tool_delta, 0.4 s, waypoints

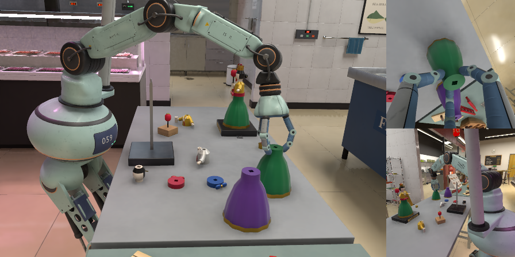R 239 352 845, 11 96 -26, 39 -28 -88, 36, tips 0 -21 144, 25 12 146, -26 13 146. Base. Camera 476, 1 33 94, 100 -3 0

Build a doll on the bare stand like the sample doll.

R441475376500493524485t500524485i461482475m539480474 B500500500
